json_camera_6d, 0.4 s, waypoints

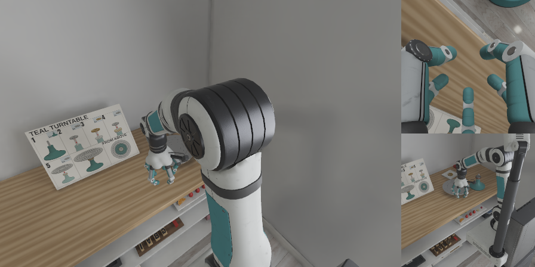R -150 167 769, 0 77 63, -92 25 -31, 61, tips 0 -38 147, 37 -12 147, 22 31 147, -22 31 147, -37 -12 147. Base. Camera 799, 0 -77 -64
{"arm": {"position": [-0.150, 0.167, 0.769], "rotation": [0.393, 0.583, -0.711, -0.919, 0.248, -0.305], "gripper": 0.061, "thumb": [0.000, -0.038, 0.147], "index": [0.037, -0.012, 0.147], "middle": [0.022, 0.031, 0.147], "ring": [-0.022, 0.031, 0.147], "little": [-0.037, -0.012, 0.147]}, "base": [0.000, 0.000, 0.000]}

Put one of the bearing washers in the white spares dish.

{"arm": {"position": [-0.150, 0.167, 0.770], "rotation": [0.394, 0.582, -0.712, -0.919, 0.252, -0.302], "gripper": 0.061, "thumb": [0.000, -0.038, 0.146], "index": [0.037, -0.012, 0.147], "middle": [0.023, 0.032, 0.147], "ring": [-0.022, 0.032, 0.147], "little": [-0.037, -0.012, 0.147]}, "base": [0.046, -0.106, 0.002]}
